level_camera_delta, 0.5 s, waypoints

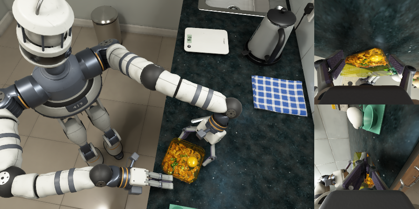R 41 817 177, 91 42 0, -42 91 0, 0. L 139 836 296, -44 84 -32, 60 0 -80, 114. Camera 1766, 0 86 51, 100 0 0

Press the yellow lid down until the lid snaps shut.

R499472496500497500500 L500501499500499500499
